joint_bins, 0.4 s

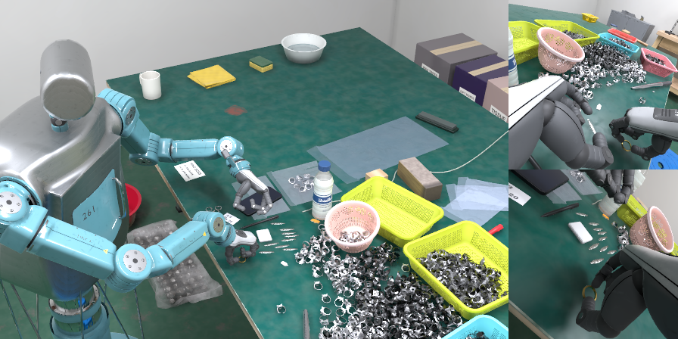R joints 61 -13 -86 62 33 -51 34, 450 207 13, 0 1 -100, 64 76 1, 8, tips 18 30 107, 18 62 108, 6 44 66. L joints -5 34 18 108 80 -62 23, 438 307 105, 7 -82 -56, -97 -18 14, 21, tips 17 -22 107, 17 -71 108, 6 -44 74. Torso joints 278. Camera 980 -1091 1311, -29 77 -57, 94 34 -1

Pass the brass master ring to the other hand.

123 157 135 163 126 163 154 0 128 128 128 128 128 128 128 128 128 141 129 119 115 138 115 157 55 128 128 128 128 128 128 128 128 128 128
